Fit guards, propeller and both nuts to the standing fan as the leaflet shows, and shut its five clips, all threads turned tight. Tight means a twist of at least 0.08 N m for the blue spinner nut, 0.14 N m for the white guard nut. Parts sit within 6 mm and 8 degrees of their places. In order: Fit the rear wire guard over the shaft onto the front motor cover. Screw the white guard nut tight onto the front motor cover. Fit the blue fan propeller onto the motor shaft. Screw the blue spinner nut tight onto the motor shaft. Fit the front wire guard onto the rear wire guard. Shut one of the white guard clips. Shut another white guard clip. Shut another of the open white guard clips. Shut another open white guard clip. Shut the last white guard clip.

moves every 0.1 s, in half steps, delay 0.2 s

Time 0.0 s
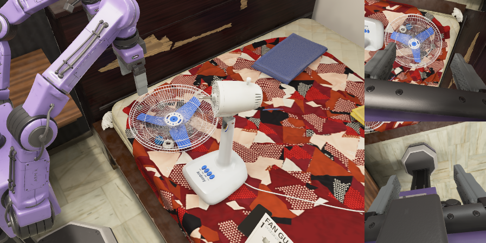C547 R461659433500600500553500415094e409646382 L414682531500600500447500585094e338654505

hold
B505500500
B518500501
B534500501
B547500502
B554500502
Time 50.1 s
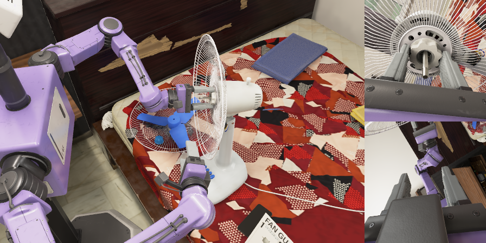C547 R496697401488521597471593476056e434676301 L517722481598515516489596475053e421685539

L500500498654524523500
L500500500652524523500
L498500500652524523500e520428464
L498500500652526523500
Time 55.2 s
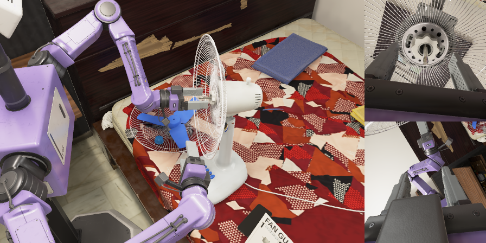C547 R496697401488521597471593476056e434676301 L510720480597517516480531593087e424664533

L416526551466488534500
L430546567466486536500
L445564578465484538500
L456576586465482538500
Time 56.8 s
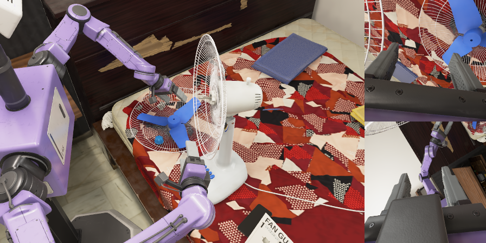C547 R496697401488521597471593476056e434676301 L480767526549586511418542539087e388679554

L474632584483476540500
L475634580485474541500
L478636574487474541500
L478634566488476537500
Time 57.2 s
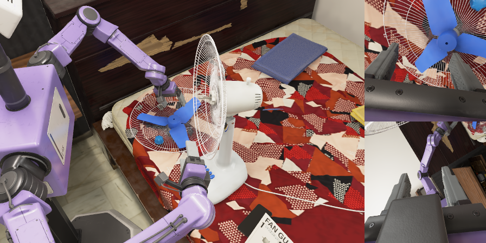C547 R496697401488521597471593476056e434676301 L476788539528596507406525524087e398681552

L482622550490478531500
L486602533492482521500
L492568517
hold
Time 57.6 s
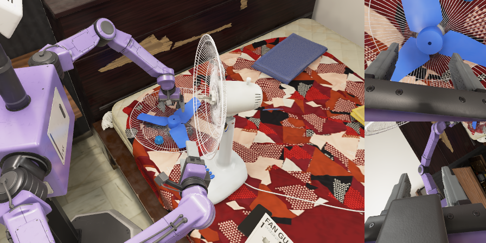C547 R496697401488521597471593476056e434676301 L472809550506600502401506511087e412692545

L498514504500496502500
hold
hold
hold
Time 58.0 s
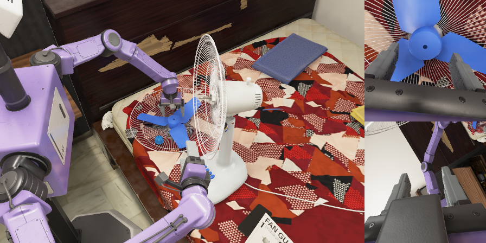C547 R496697401488521597471593476056e434676301 L471817552501600500400501506087e415700541

L502518500
L502536502
L502550500502500502500
L500552502
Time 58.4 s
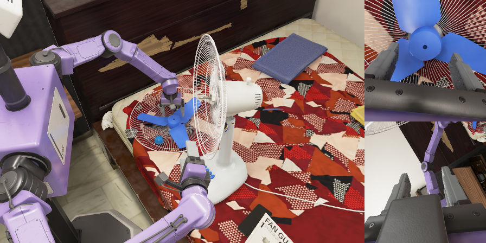C547 R496697401488521597471593476056e434676301 L471818553501600500400501505087e416700541

L500550500
L500544500
L500530500
hold
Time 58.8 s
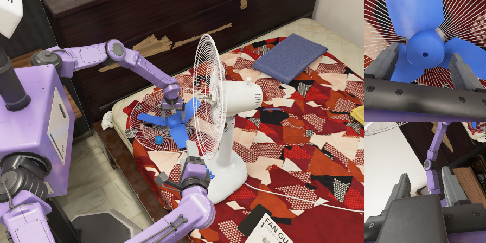C547 R496697401488521597471593476056e434676301 L471826553499600501400499505087e418707536

hold
hold
hold
L500500500500500500460
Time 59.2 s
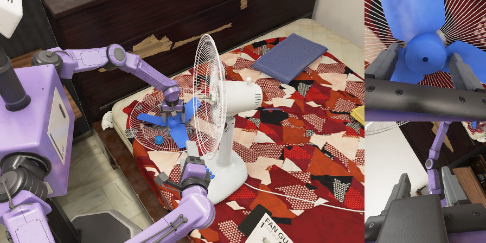C547 R496697401488521597471593476056e434676301 L471829553500600501400499505087e419711534

L500500500500500500460
L500500500500500500460
L500500500500500500490
L500500500500500500490
L500500500500500500490
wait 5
L500484500
L500466500
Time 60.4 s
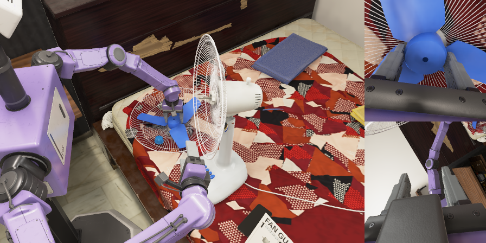C547 R496697401488521597471593476056e434676301 L471829553500600501400500505068e419711534

L500450500
L498442498500500498500
L494434483501496490500
L488430462502490480500
